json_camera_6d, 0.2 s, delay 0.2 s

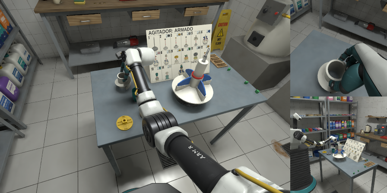R -122 -113 766, -39 68 62, -30 -73 61, 31, tips 15 15 124, 15 78 126, 6 44 64, -9 40 58, -21 40 52. Base. Head -18 42. Camera 607, 4 -65 -76
{"arm": {"position": [-0.122, -0.113, 0.766], "rotation": [-0.870, -0.054, -0.489, -0.299, -0.731, 0.613], "gripper": 0.031, "thumb": [0.015, 0.015, 0.124], "index": [0.015, 0.078, 0.126], "middle": [0.006, 0.044, 0.064], "ring": [-0.009, 0.040, 0.058], "little": [-0.021, 0.040, 0.052]}, "base": [0.000, 0.000, 0.000], "head": [-0.313, 0.734]}

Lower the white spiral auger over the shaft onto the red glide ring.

{"arm": {"position": [-0.046, -0.159, 0.725], "rotation": [-0.865, -0.043, -0.500, -0.317, -0.725, 0.611], "gripper": 0.016, "thumb": [0.016, 0.036, 0.120], "index": [0.017, 0.057, 0.122], "middle": [0.006, 0.045, 0.063], "ring": [-0.010, 0.041, 0.057], "little": [-0.022, 0.042, 0.051]}, "base": [0.000, 0.000, 0.000], "head": [-0.312, 0.734]}
